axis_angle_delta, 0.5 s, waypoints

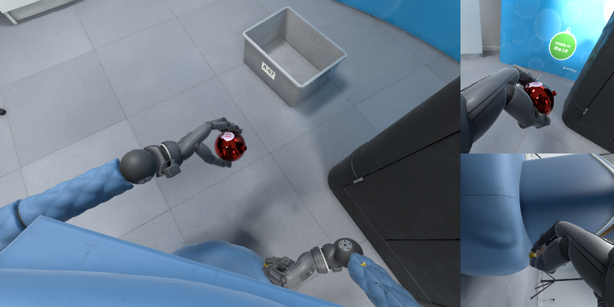R 255 -107 233, 6 77 -63, -89 33 31, 1, tips 16 33 124, 24 56 125, 6 44 64, -13 42 56. L 505 71 437, 11 -80 -59, -99 -2 -16, 71, tips 17 -7 124, 28 -94 125, 6 -95 124, -16 -89 121. Head 15 69. Camera 294 14 969, 35 9 -93, 26 -97 0

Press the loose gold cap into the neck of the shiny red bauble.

right position: 3.1 0.3 3.0; rotation: 0.68 -0.72 -0.12 0.1; gripper: 0.0; thumb: 0.2 0.8 -0.2; index: -0.1 -0.6 -0.2; middle: 0.0 0.0 0.0; ring: 0.0 0.0 0.0
left position: 0.0 0.0 0.0; gripper: 5.6; thumb: 0.4 -3.7 -0.7; index: -0.2 2.6 0.0; middle: 0.0 1.4 -0.1; ring: 0.0 0.0 0.0
head: -0.1 -0.1
